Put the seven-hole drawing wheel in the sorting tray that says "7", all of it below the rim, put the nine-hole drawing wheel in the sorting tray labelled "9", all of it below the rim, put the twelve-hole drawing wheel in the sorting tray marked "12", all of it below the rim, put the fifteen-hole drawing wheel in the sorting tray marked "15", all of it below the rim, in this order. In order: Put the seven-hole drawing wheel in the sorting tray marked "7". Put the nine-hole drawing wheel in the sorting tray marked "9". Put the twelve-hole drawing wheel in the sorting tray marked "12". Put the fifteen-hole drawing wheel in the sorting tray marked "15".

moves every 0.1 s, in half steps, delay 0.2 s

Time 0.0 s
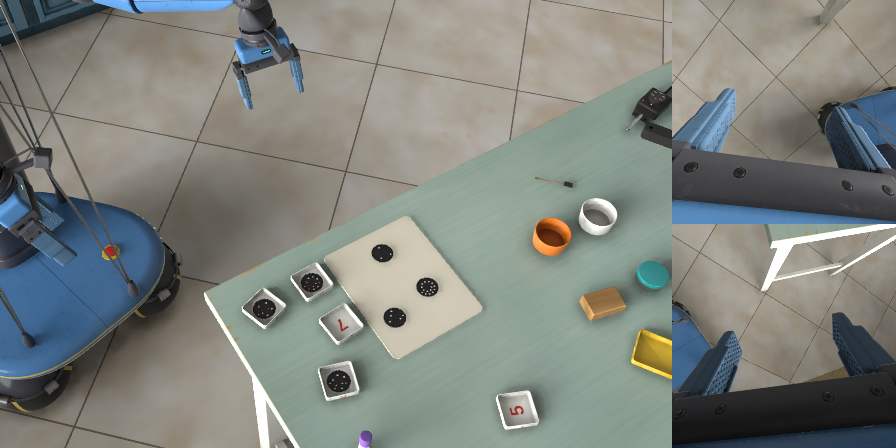C555 R404779437550587493542469415094e312751485 L483798536517597481407509464094e395750564

hold
B501501500
B504505500
B509510500
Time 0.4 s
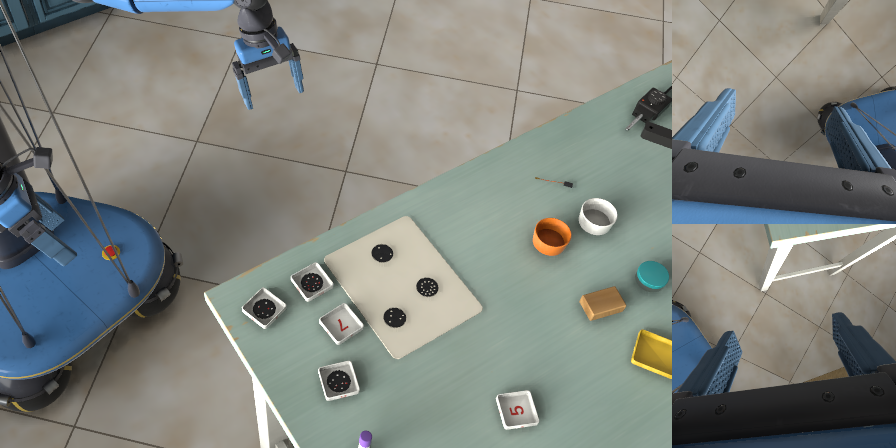C555 R404779437550587493542469415094e312751485 L483798536517597481407509464094e395750564

B513516500
B517520501
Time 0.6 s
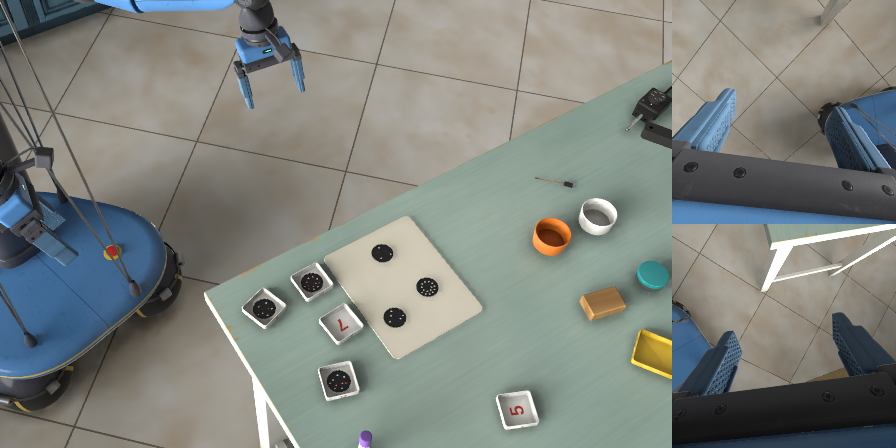C555 R405779437550586493542469415094e313751485 L484798536517597481407509464094e397750564

B520525501
B524529500
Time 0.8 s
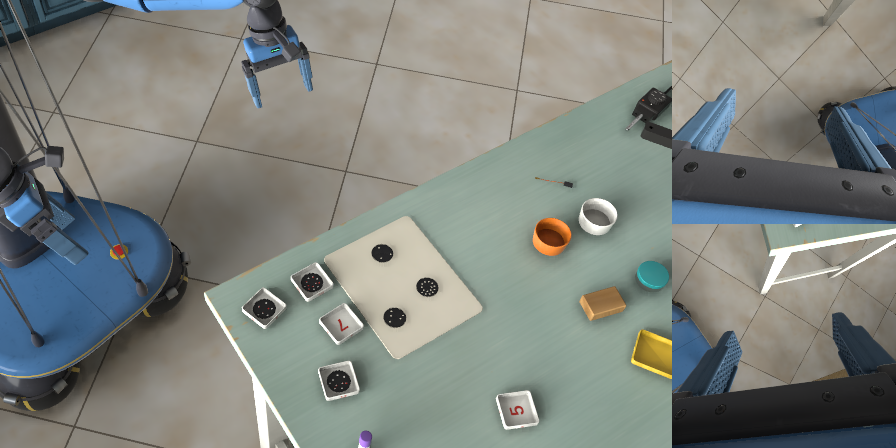C555 R410779438550586493542469415094e317751485 L489797536517597481407509464094e401750565

B527533500
B530536501
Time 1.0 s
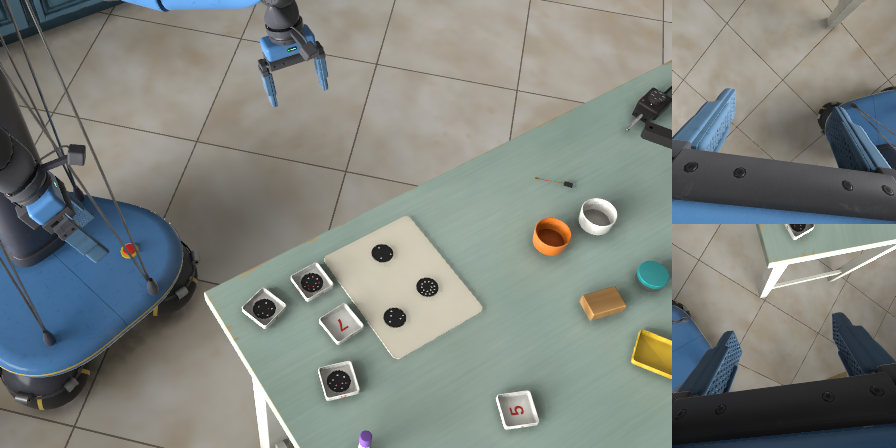C555 R418779439550587493543469415094e324751486 L497798538517597481407509463094e408750566

B533539501
B535541501
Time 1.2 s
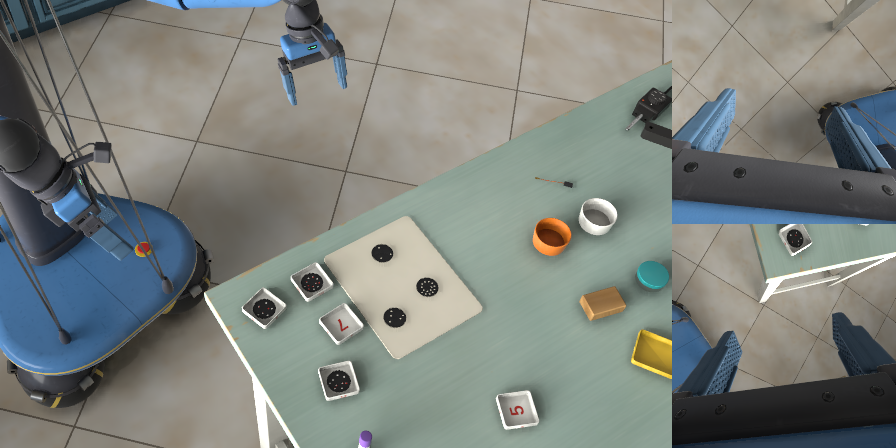C555 R430779441550586493543469415094e338751488 L509798540517597481407509463094e422750568

B536543501
B537545500
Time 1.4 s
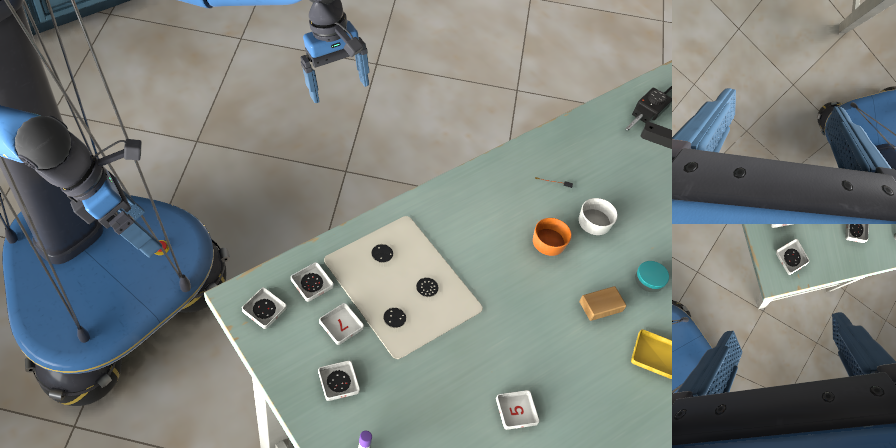C555 R442779442550586493543469415094e350751490 L521798541517597481407509463094e434750569

B538546500
B538546501
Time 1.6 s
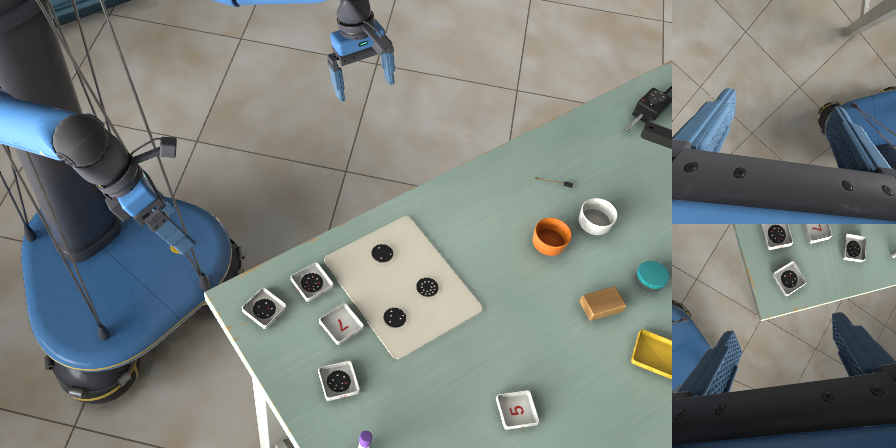C555 R452779444550587493543469415094e357751491 L531798543517597481407509463094e440750570

B538545501
B538545501
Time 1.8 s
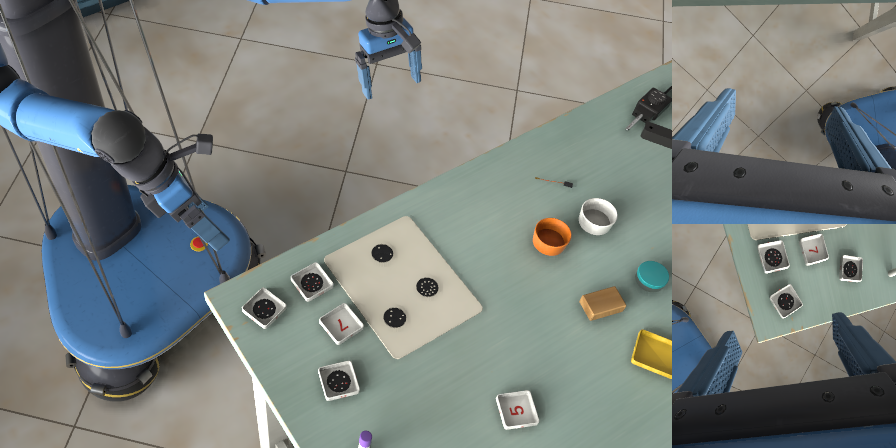C555 R465779446550587493543469415094e370751493 L544798545517597481407509463094e453750572

B536543501
B534541501
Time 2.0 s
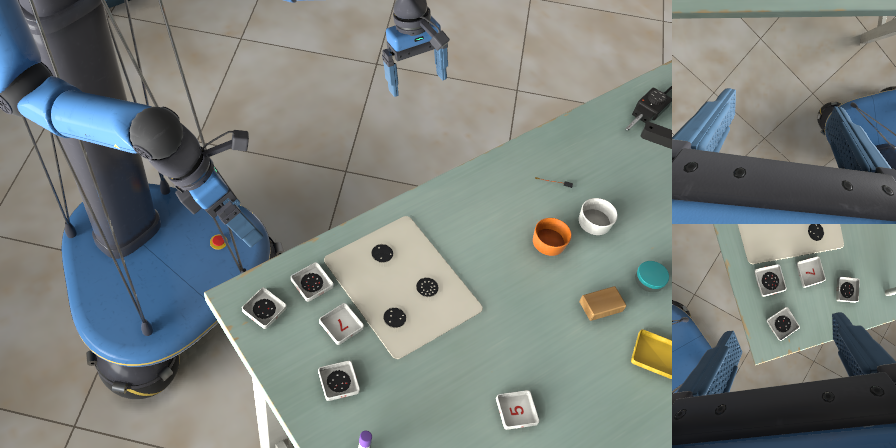C555 R478779448550587493543469415094e383751494 L557798547517597481408509463094e466750574

B532539500
B530536500
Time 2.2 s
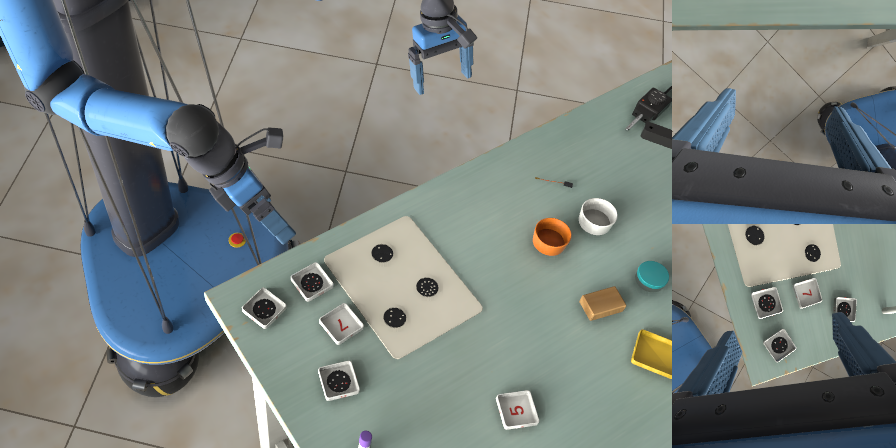C555 R494779450549587494543469415094e401751497 L573798549517597481408509463094e484750577

B527532501
B524528501
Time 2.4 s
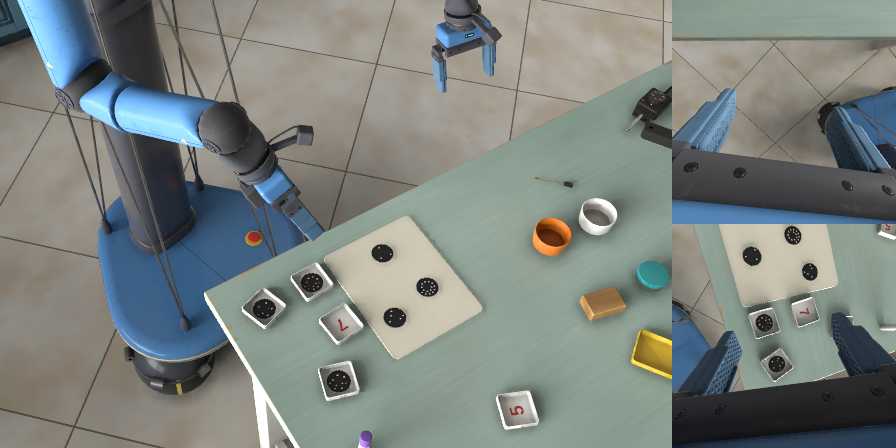C555 R502779451549587493543469415094e407751498 L581798550517597481408509463094e490750578

B520524500
B516519500
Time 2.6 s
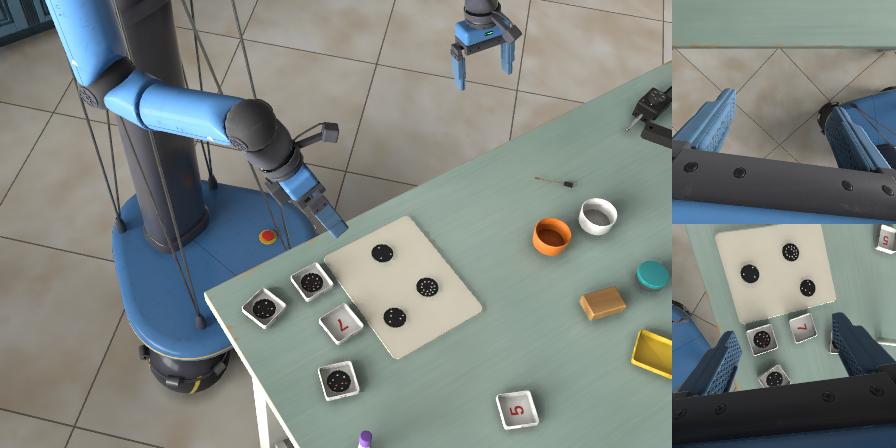C555 R513779453549587494543469415094e420751499 L591798552517597481408509463094e503750580

B512514500
B508510500
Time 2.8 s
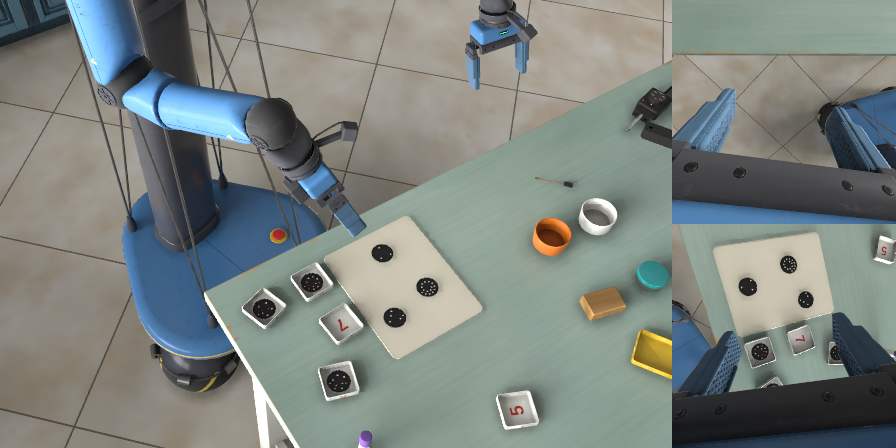C555 R518779453549587494543469415094e423751500 L596798553517597481408509463094e506750580

hold
hold
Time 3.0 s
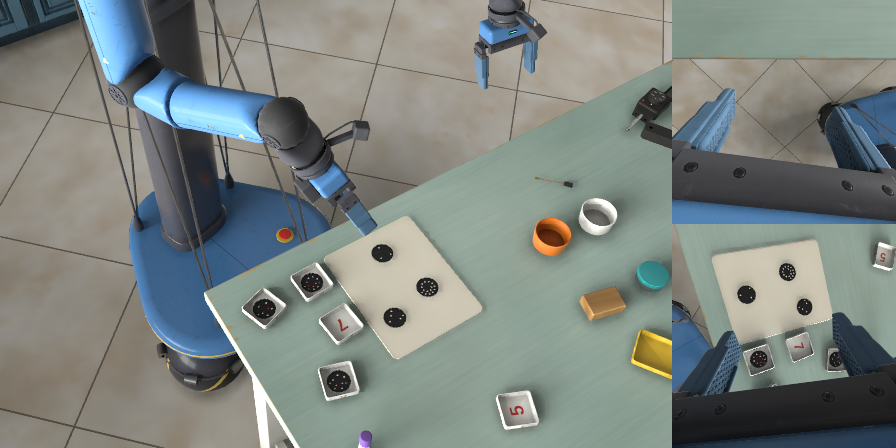C555 R521779454549587494543469415094e428751500 L600798553517597481408509463094e511750581

hold
hold
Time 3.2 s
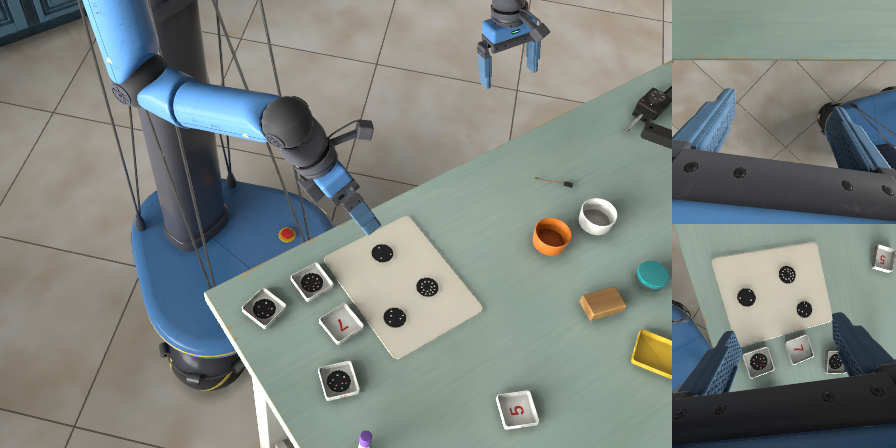C555 R522779454549587494543469415094e429751501 L601798554517597481408509463094e512750581

hold
hold
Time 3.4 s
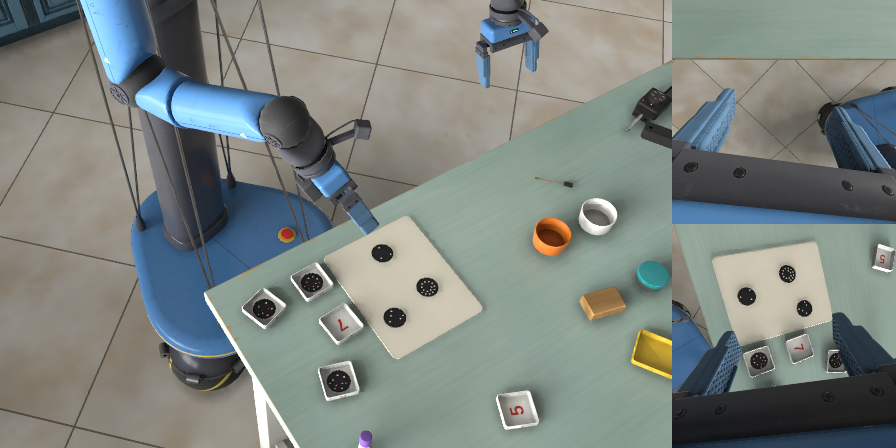C555 R521779454550586494543469415094e429751501 L600798553517597481408509463094e512750581

R487516493505504496460
R469532487510508493460
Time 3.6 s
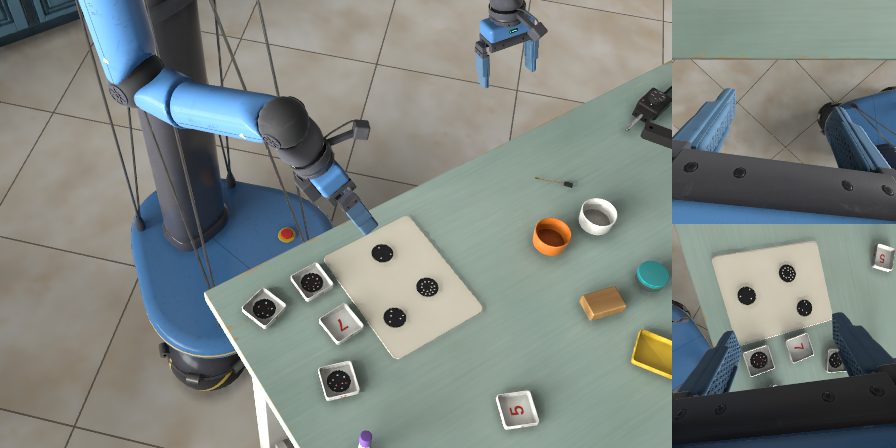C555 R521779454550587494543469415094e429751501 L600798553517597481408509463094e512750581

R449540478515510487460
R435544472520514483500
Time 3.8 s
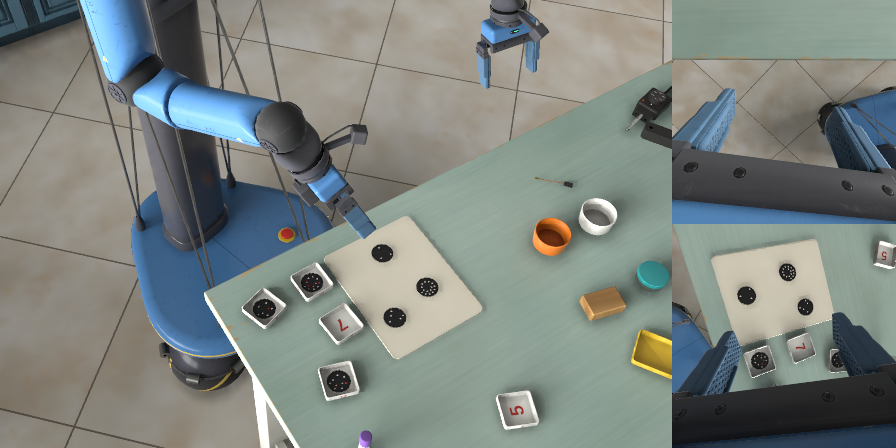C555 R519782453551586495541471414094e428751501 L600798553517597481408509463094e512750581

R425548467523516480460
R422552466525516480469
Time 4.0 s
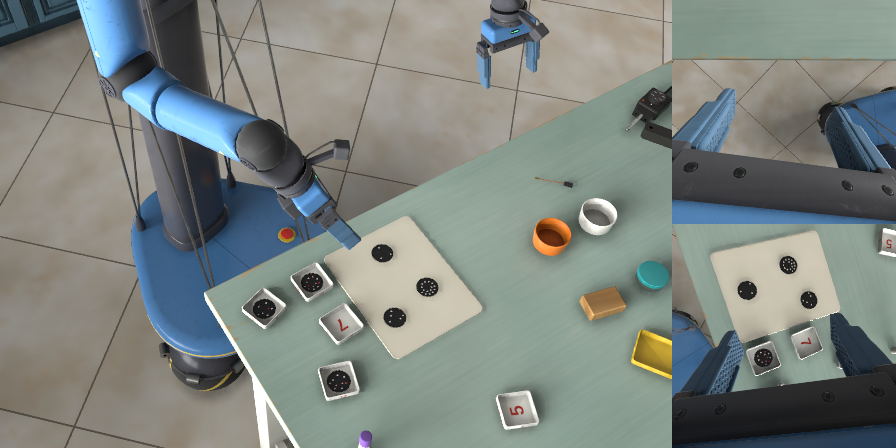C555 R513786450556583498536474410083e424752504 L600798554517597481408509463094e512750581

R427562468524516482500
R436572470520516483500
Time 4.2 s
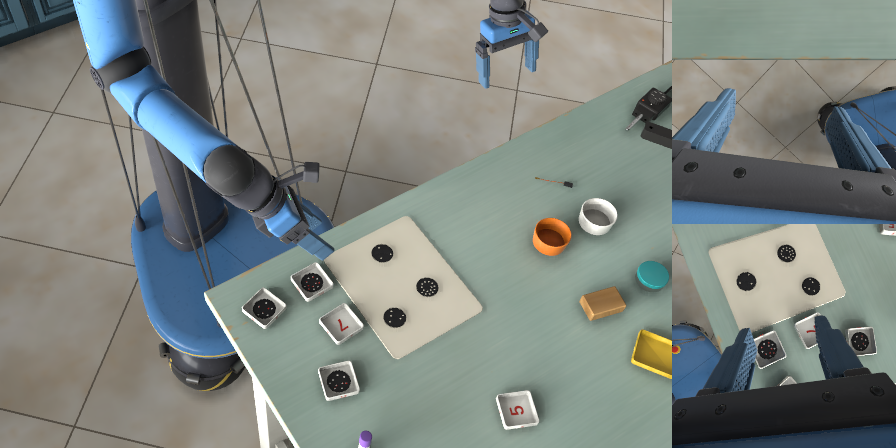C555 R502793445564577503526482405047e420751509 L600798553517597481408509463094e512750581

R444582474519514486500
R449588478515512489500
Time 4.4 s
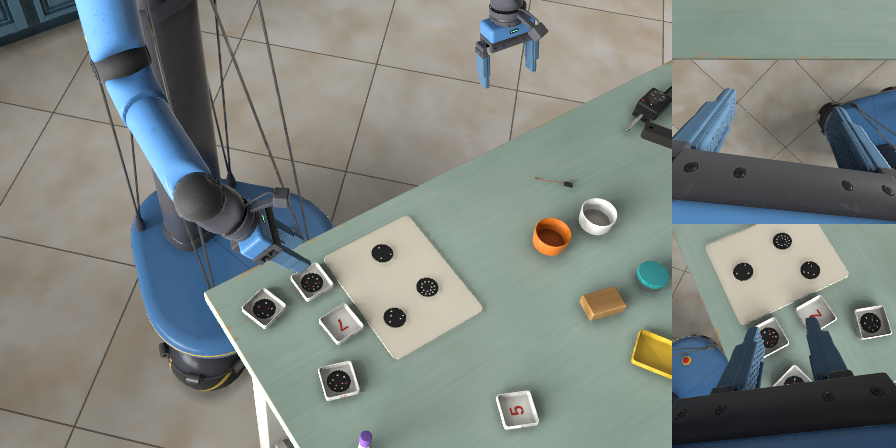C555 R497799443568573505521487403045e420751510 L600798553517597481408509463094e512750581

R458586480512510490500
R468578485510508493500
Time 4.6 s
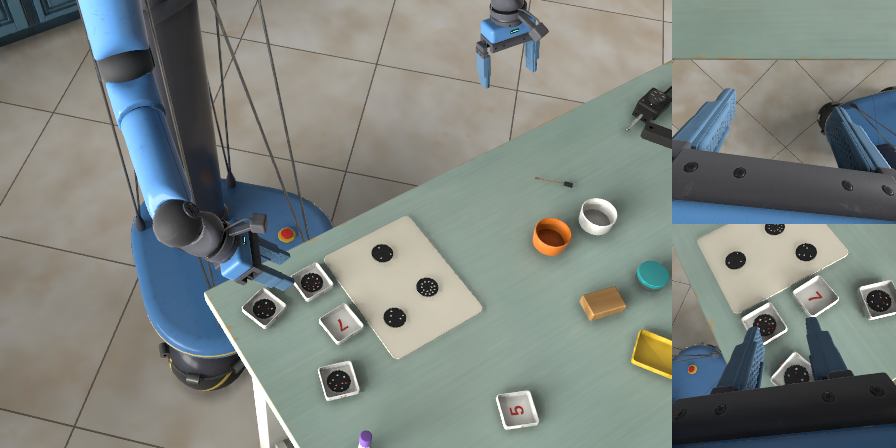C555 R491808440572569507516493402045e422751510 L600798554517597481408509463094e512750581

R476562491507506496500
R483546493504504499500
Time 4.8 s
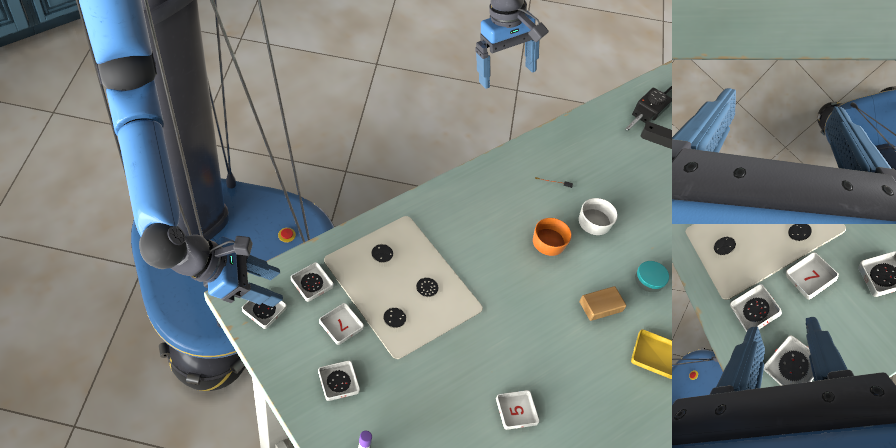C555 R487818438575566507512497401045e423752507 L600798553517597481408509463094e512750581

R492524496
hold
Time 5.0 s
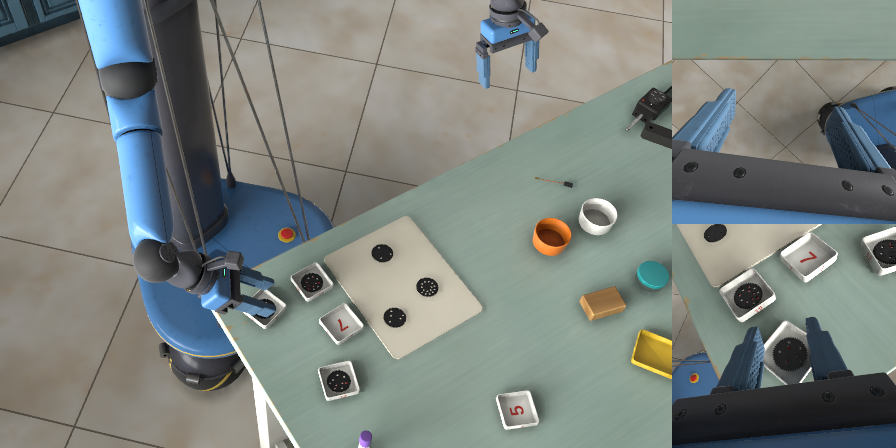C555 R484825437576564507510500401045e424752502 L600798553517597481408509463094e512750581

hold
R498498501500500500500
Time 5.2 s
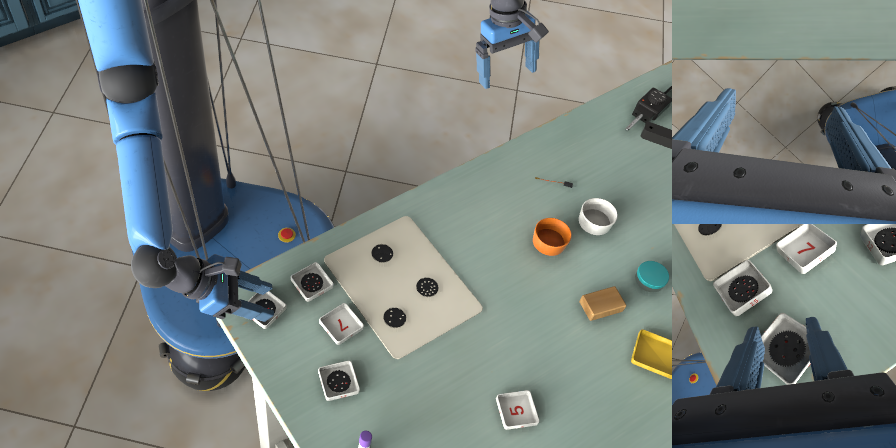C555 R484826437576564508510500400045e425752502 L600798553517597481408509463094e512750581

hold
R500506500
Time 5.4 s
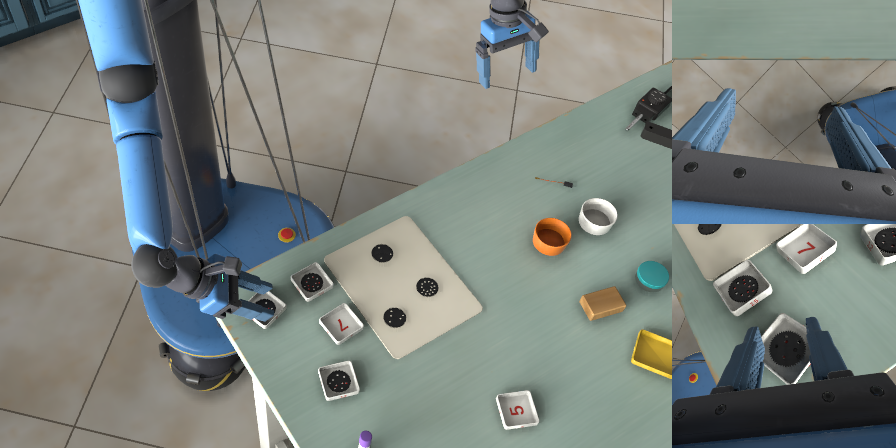C555 R484826437576564507510500400045e425752502 L600798553517597481408509463094e512750581

R503516501500502500500
R504516501
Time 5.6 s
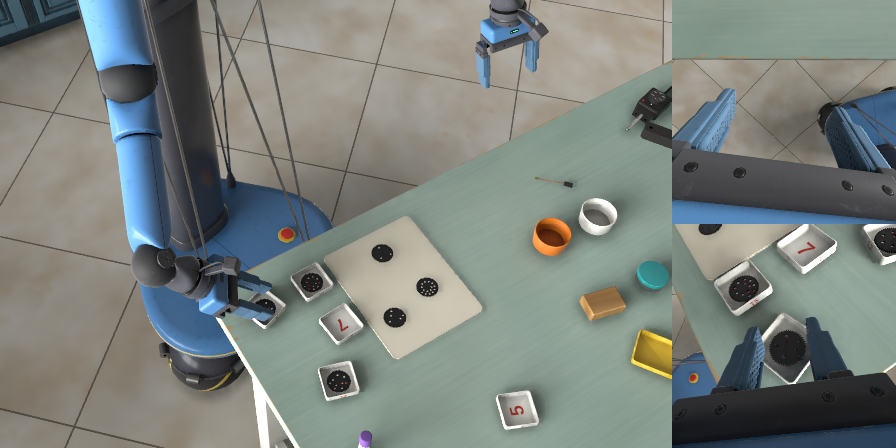C555 R484826437576564507510500400045e425752502 L600798553517597481408509463094e512750581

hold
hold
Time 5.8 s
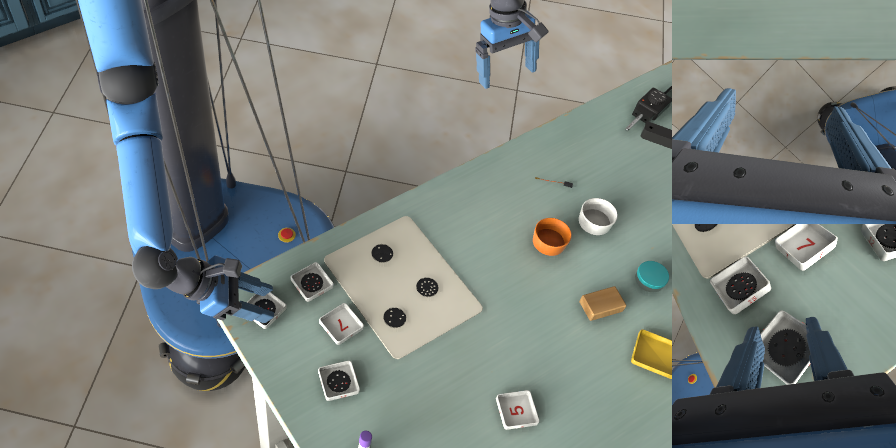C555 R484828437576564507509500400045e425752501 L600798553517597481408509463094e512750581

hold
R498500501500500500507
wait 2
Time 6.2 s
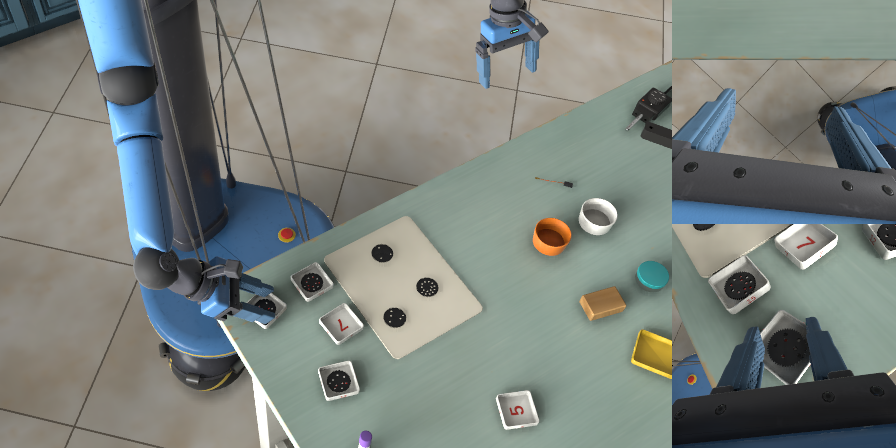C555 R484829437576564507509500400045e425752501 L600798553517597481408509463094e512750581

hold
hold
hold
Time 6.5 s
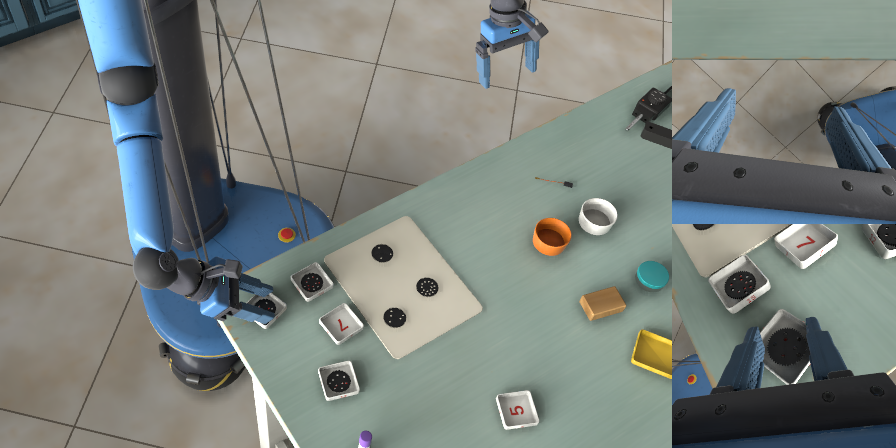C555 R484828437576564507509500400047e425752501 L600798553517597481408509463094e512750581

R501506502
R501516504
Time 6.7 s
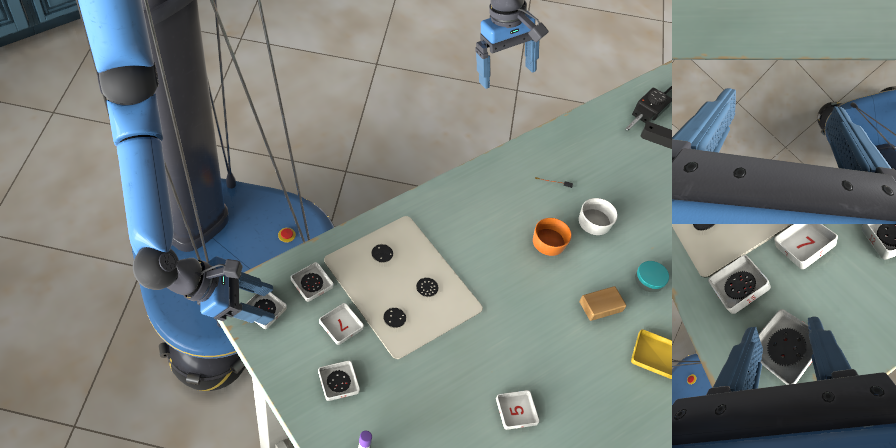C555 R484828437576564507509500400049e425752501 L600798553517597481408509463094e512750581

R499520504
R499522504
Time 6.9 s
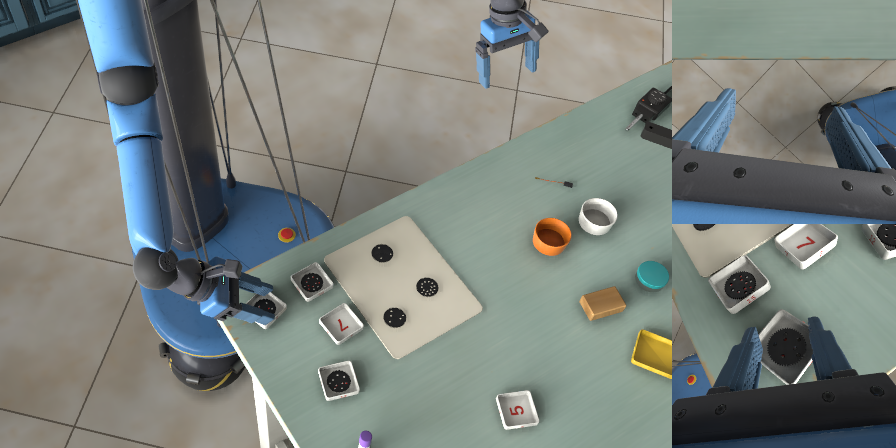C555 R484829437577564507509499400049e425751501 L600798554517597481408509463094e512750581

hold
hold
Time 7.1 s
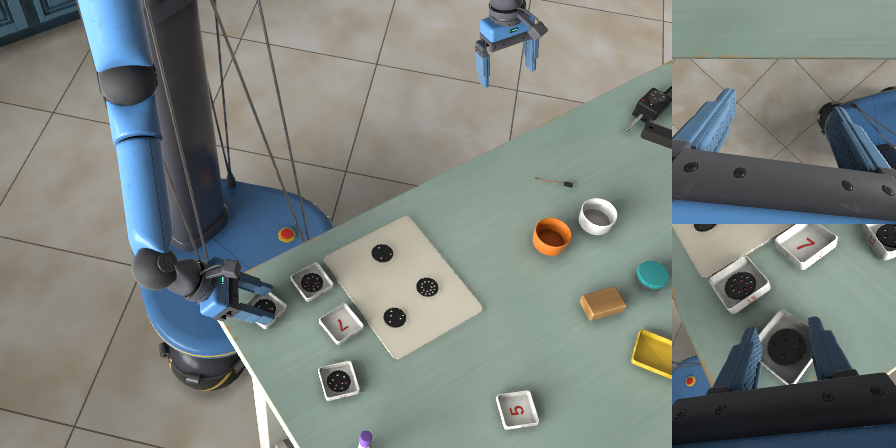C555 R484829437577563506509499400050e425751500 L600798554517597481408509463094e512750581

hold
R501520504502500506497
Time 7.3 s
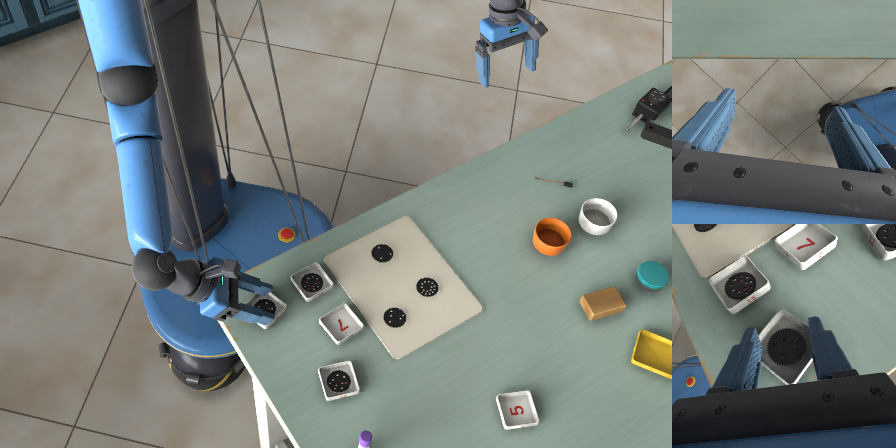C555 R484829437578563506509499400050e425751500 L600798554517597481408509463094e512750581

hold
R501520504501500504500
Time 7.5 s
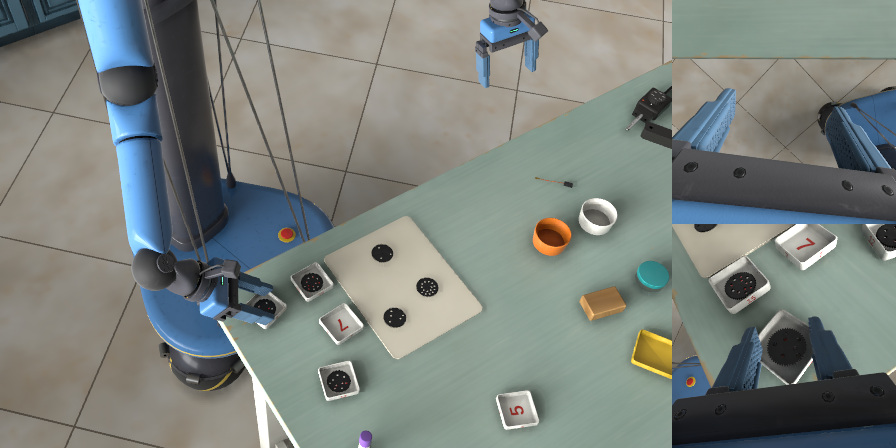C555 R484829437577563507509499400050e425751500 L600798554517597481408509463094e512750581

hold
R499520504501500504497
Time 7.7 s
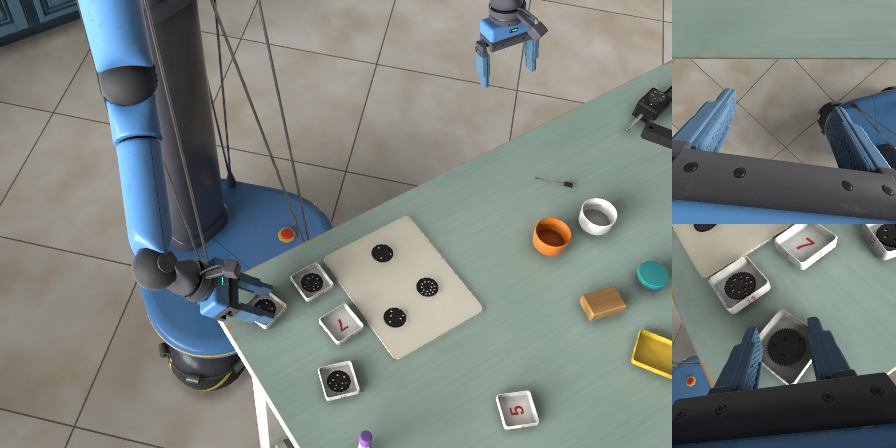C555 R484829437577563506509499400047e425752500 L600798554517597481408509463094e512750581

hold
R499518504501500504497
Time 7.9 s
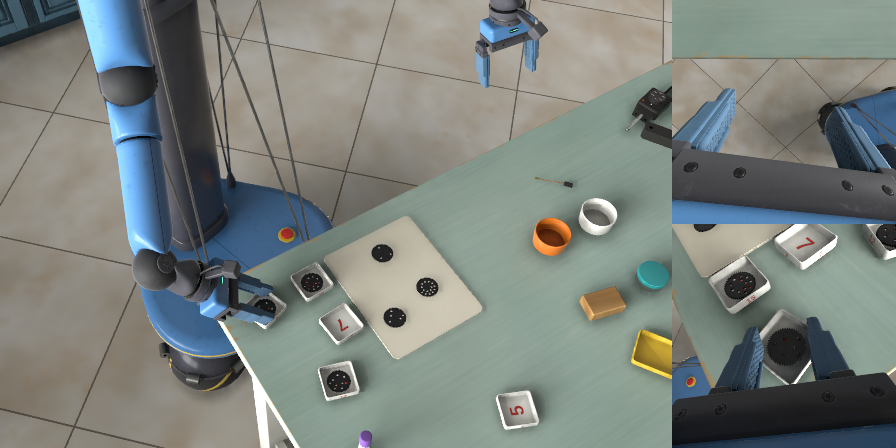C555 R484829437578563506509499400044e425752500 L600798554517597481408509463094e512750581

hold
hold
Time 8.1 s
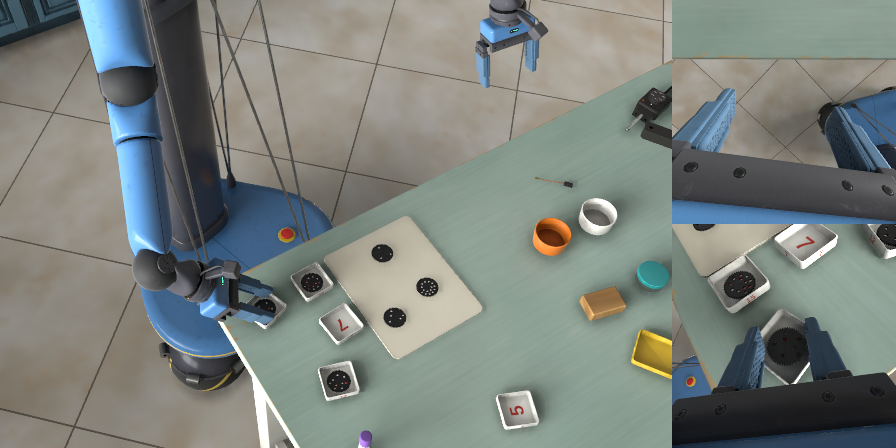C555 R484829437577563506509499400042e425752500 L600798554517597481408509463094e512750581

hold
R501516504501500504497
R501516504501500504496
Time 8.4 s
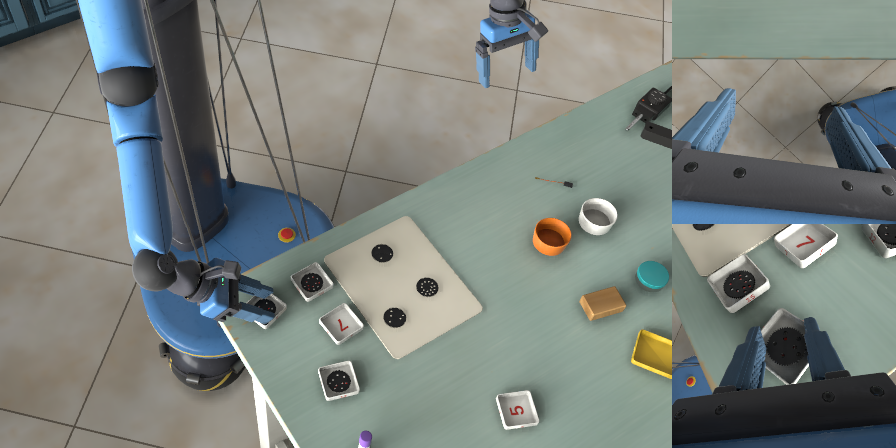C555 R484829437577563507509500400042e425752500 L600798554517597481408509463094e512750581

R499516504501500504508
hold
hold
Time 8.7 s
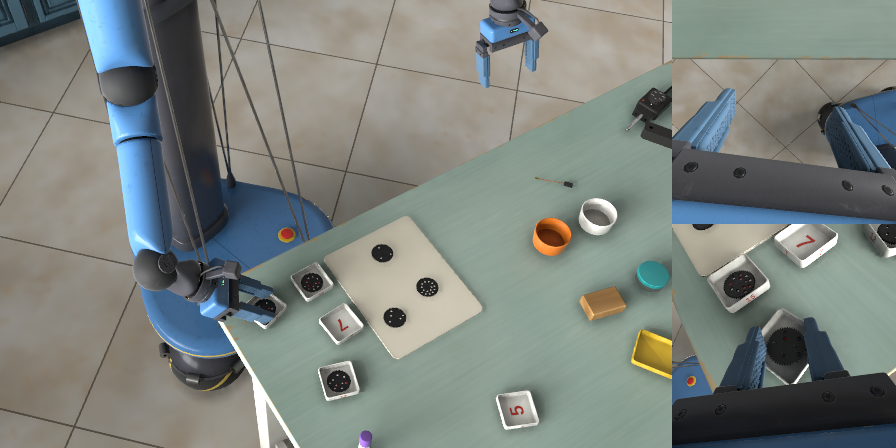C555 R484829437577563507509500400041e425752500 L600798554517597481408509463094e512750581

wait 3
R501508502499500511506
R500502500499500517500
R500498500499500517500
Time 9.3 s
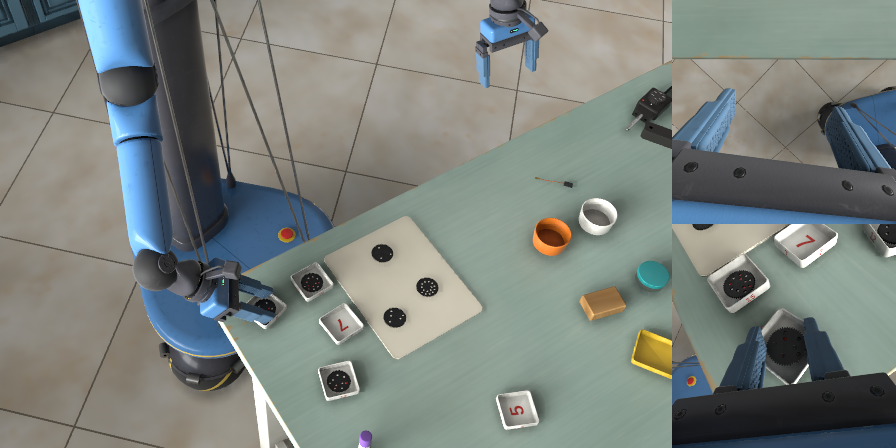C555 R484829437577563507509500400041e425752500 L600798554517597481408509463094e512750581

R500494500499500511500
R500488500499500504500
